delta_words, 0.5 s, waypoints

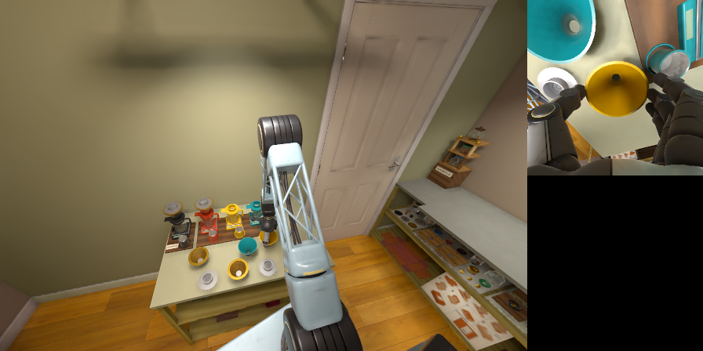R 28 909 656, 0 100 2, 23 -2 97, 105, tips 0 -62 176, 30 72 178, 0 66 179, -30 72 178. Base. Camera 999, 0 58 82, 100 0 0

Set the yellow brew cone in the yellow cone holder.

R left 81 up 121 away 57 close 15t500509500i500500500m500489501r500500500 B500500500
